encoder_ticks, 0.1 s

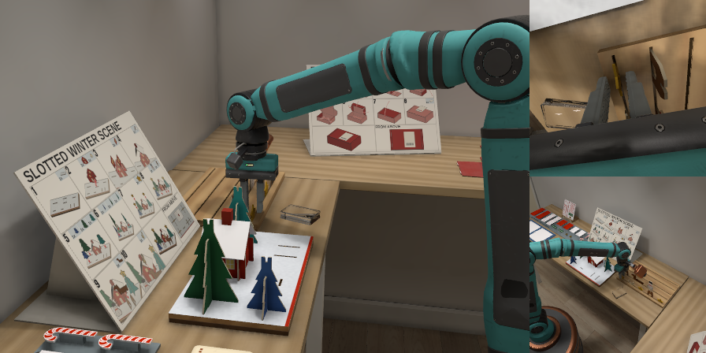R joints 15 4 107 0 69 61, 659 -159 47, -1 0 -100, 97 25 -1, 22. Base. Camera 104 933 548, 41 -85 -33, -90 -43 0
2217,2098,3263,2047,2834,2738,22,0,0,2048

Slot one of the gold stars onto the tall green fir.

2216,2097,3265,2045,2829,2740,0,0,0,2048
